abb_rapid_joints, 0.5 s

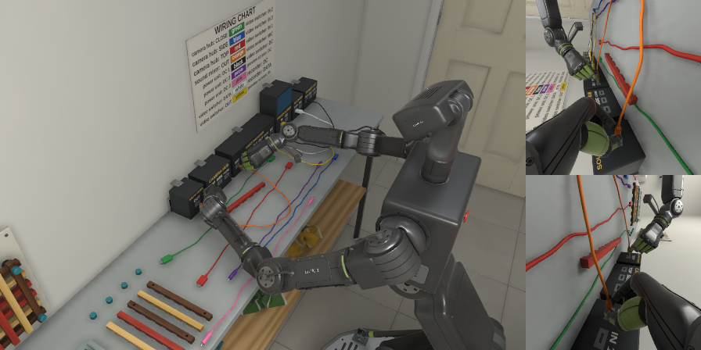R joints 57 33 -52 54 102 -43 -119, 707 -218 893, 77 3 -63, -4 100 0, 0, tips 16 37 124, 16 58 125, 7 45 63, -10 44 55, -22 42 51. L joints 52 9 -36 56 65 -44 -101, 707 36 891, 78 -6 -63, 8 100 -1, 1, tips 15 -35 124, 16 -57 126, 6 -45 62, -10 -43 56, -22 -41 51. Torso joints 429. Base. Camera -45 898 1911, 40 -67 -62, -86 -51 -1
T_ROB_R: MoveAbsJ [57.2,32.5,-51.5,54.3,101.8,-43.1,-118.7], vmax, fine, tool0;
T_ROB_R: g_MoveTo 0.0;
T_ROB_R: Set_thumb [15.7,37.0,123.9];
T_ROB_R: Set_index [15.8,58.2,125.0];
T_ROB_R: Set_middle [6.5,44.8,62.6];
T_ROB_R: Set_ring [-10.0,43.5,55.4];
T_ROB_R: Set_little [-21.9,41.8,50.6];
T_ROB_L: MoveAbsJ [51.8,9.1,-36.1,55.5,65.3,-44.5,-101.4], vmax, fine, tool0;
T_ROB_L: g_MoveTo 0.5;
T_ROB_L: Set_thumb [15.1,-35.5,124.4];
T_ROB_L: Set_index [15.8,-57.1,126.1];
T_ROB_L: Set_middle [6.4,-44.9,62.3];
T_ROB_L: Set_ring [-9.9,-43.0,55.8];
T_ROB_L: Set_little [-21.8,-41.4,50.7];
Set_torso [428.7];
Set_base [0.0,0.0,0.0];

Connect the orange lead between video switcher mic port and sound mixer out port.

T_ROB_R: MoveAbsJ [57.9,31.4,-51.1,51.9,102.2,-43.7,-120.1], vmax, fine, tool0;
T_ROB_R: Set_thumb [17.8,62.3,112.9];
T_ROB_R: Set_index [20.8,32.8,113.0];
T_ROB_R: Set_middle [6.5,44.9,62.6];
T_ROB_R: Set_ring [-10.1,43.7,55.0];
T_ROB_R: Set_little [-21.5,41.8,50.7];
T_ROB_L: MoveAbsJ [52.7,8.4,-35.9,53.3,66.2,-44.3,-102.9], vmax, fine, tool0;
T_ROB_L: g_MoveTo 0.0;
T_ROB_L: Set_thumb [16.5,-54.5,117.5];
T_ROB_L: Set_index [18.8,-38.0,118.1];
T_ROB_L: Set_middle [6.4,-45.0,62.3];
T_ROB_L: Set_ring [-10.0,-43.3,55.6];
T_ROB_L: Set_little [-21.4,-41.5,50.7];
Set_base [0.1,0.2,0.0];
